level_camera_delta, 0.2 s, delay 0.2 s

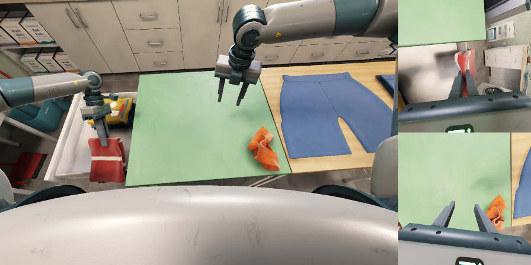R 115 469 376, 0 100 0, 97 0 -26, 60. L -407 623 263, 5 72 -70, 5 -70 -71, 10. Base. Head 0 63. Camera 1467, 0 89 45, 100 0 0

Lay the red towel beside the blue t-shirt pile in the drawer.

R500500500 L498516532507500501497 B500500500
